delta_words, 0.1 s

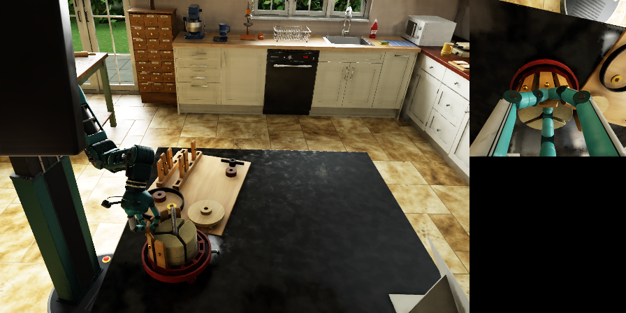R -274 780 818, 9 99 6, 37 -9 92, 5, tips 0 -6 148, 6 4 148, -16 9 153. Base. Camera 952, 1 53 85, 100 -2 0

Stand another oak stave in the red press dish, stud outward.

R down 5 tipaway 0 open 19t500519487i475485477m539478468 B500500500
